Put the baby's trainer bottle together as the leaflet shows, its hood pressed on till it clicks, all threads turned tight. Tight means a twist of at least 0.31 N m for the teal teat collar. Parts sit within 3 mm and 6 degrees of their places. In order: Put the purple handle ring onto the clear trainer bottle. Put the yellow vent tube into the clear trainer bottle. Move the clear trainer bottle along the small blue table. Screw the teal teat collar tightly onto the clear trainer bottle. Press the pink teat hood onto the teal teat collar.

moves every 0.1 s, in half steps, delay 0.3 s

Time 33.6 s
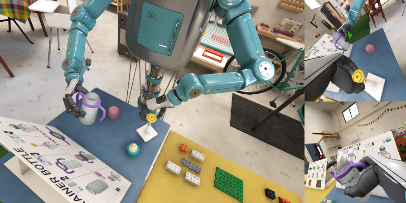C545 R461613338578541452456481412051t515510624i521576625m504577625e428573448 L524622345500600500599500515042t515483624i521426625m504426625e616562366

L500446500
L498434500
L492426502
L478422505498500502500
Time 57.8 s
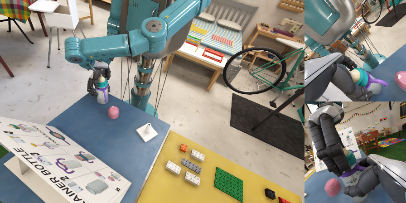C545 R460637388552548429421496439050t516511624i522576625m505577625e457594506 L461620389500600500460500408065t515494625i522414626m504414625e513552382

L498500502500398502500
L498500502500398502500
L498500502500402502500
L500500504500404502500e568526508
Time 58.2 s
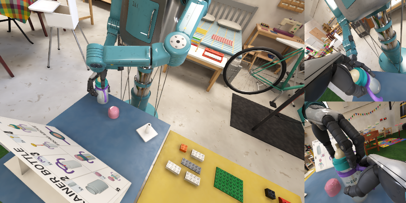C545 R460637388552548429421496439050t516511624i522576625m505577625e456594506 L461620389501600500541499409064t515493625i522414626m504414625e533556372

L498500504502404502500e558562537
L498500500500400502500e543574554
L498500498498398500500
L496498498498400500500
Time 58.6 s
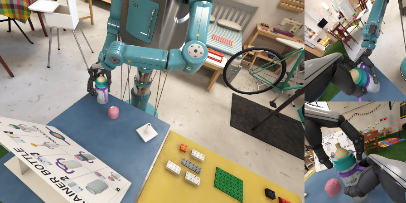C545 R460637388552548429421496439050t516511624i522576625m505577625e456594506 L461619390501600500592499460064t515493625i522414626m504414625e551560370

L496500498498412500500
L498500500498428500500
L498500500498456500500
hold
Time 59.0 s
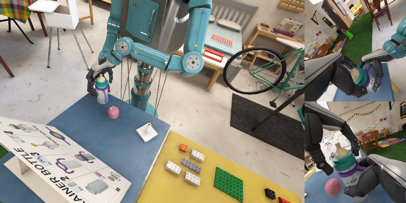C545 R460637388552548429421496439050t516511624i522576625m505577625e456594506 L461619389501600501595499531064t515493625i522414626m504414625e556574381

hold
hold
hold
Lt500498500i499501500m500502500
